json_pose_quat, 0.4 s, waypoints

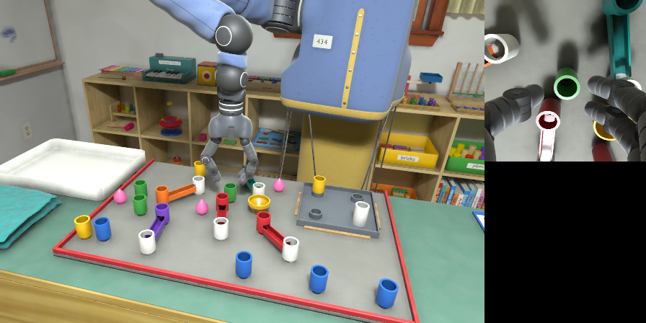R 615 -154 94, 0 0 -100, -50 86 -1, 46, tips 0 -35 176, 15 34 178, -15 34 178. Base. Camera 1354 229 548, -81 -38 -44, -44 90 3
{"arm": {"position": [0.615, -0.154, 0.094], "rotation": [0.001, -0.261, 0.965, -0.002], "gripper": 0.046, "thumb": [0.000, -0.035, 0.176], "index": [0.015, 0.034, 0.178], "middle": [-0.015, 0.034, 0.178]}, "base": [0.000, 0.000, 0.000]}

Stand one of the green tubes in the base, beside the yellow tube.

{"arm": {"position": [0.614, -0.153, 0.090], "gripper": 0.044, "thumb": [0.000, -0.033, 0.176], "index": [0.015, 0.031, 0.178], "middle": [-0.015, 0.031, 0.178]}}
